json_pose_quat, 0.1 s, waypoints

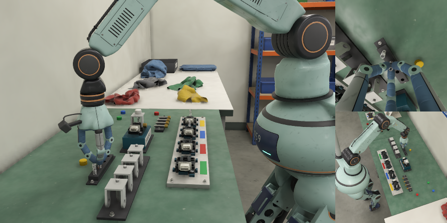R 553 49 40, -1 0 -100, 27 -96 0, 5, tips 0 -10 146, 8 5 146, -9 6 146. Base. Camera 471 773 364, -14 -95 -27, -99 15 -2
{"arm": {"position": [0.553, 0.049, 0.040], "rotation": [0.000, -0.991, -0.136, 0.004], "gripper": 0.005, "thumb": [0.000, -0.010, 0.146], "index": [0.008, 0.005, 0.146], "middle": [-0.009, 0.006, 0.146]}, "base": [0.000, 0.000, 0.000]}

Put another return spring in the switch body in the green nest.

{"arm": {"position": [0.551, 0.049, 0.061], "gripper": 0.000, "thumb": [0.000, -0.001, 0.141], "index": [-0.005, -0.003, 0.138], "middle": [0.003, -0.002, 0.138]}}
